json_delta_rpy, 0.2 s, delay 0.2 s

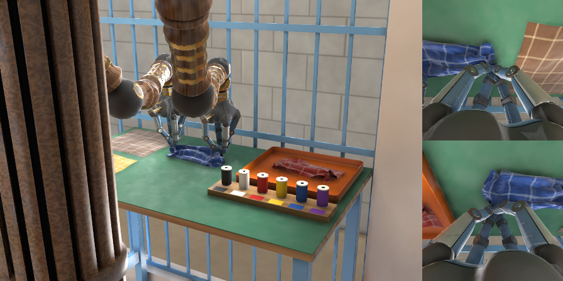R 738 66 30, 9 0 -100, 69 72 6, 0, tips 0 -9 181, 16 -2 174, 5 9 181, -7 2 182. L 718 263 32, 9 0 -100, -71 70 -7, 0, tips 0 11 181, 13 0 181, 1 -3 180, -10 3 183. Base. Camera -643 -751 618, 80 50 -33, 52 -85 -2

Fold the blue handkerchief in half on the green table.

{"right": {"position": {"x": -0.9, "y": 0.0, "z": 2.8}, "rotation": {"roll": -0.2, "pitch": -0.5, "yaw": 0.0}}, "left": {"position": {"x": 0.3, "y": 0.1, "z": 2.8}, "rotation": {"roll": -0.2, "pitch": -0.9, "yaw": 0.0}}}
